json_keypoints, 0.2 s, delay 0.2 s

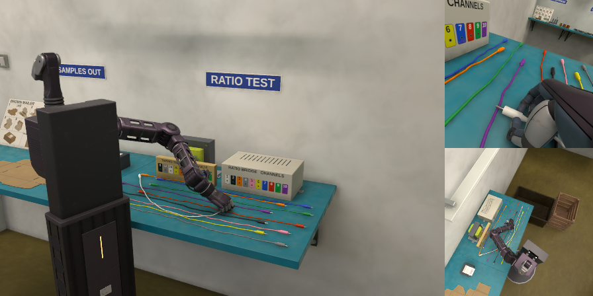R -321 -490 -3, 10 -43 -90, -97 -23 0, 1, tips 15 28 89, 15 47 91, 6 37 56, -8 34 51, -18 33 46. Base. Camera -1280 645 724, 62 -72 -30, -76 -65 0
{"arm": {"points": [-333.2, -438.5, 105.2, -310.6, -487.1, -2.7, -331.3, -491.9, -2.8], "thumb": [15.0, 28.1, 89.5], "index": [15.5, 47.3, 90.9], "middle": [5.8, 36.5, 56.0], "ring": [-8.2, 34.1, 50.8], "little": [-17.8, 33.1, 45.6]}, "base": [0.0, 0.0, 0.000]}

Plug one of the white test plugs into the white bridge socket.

{"arm": {"points": [-313.4, -445.3, 136.9, -293.7, -495.4, 29.2, -313.2, -500.2, 29.7], "thumb": [15.5, 32.0, 88.9], "index": [16.4, 43.0, 89.3], "middle": [5.8, 37.6, 52.6], "ring": [-8.1, 35.1, 47.9], "little": [-17.6, 33.6, 43.8]}, "base": [0.1, 0.1, 0.000]}
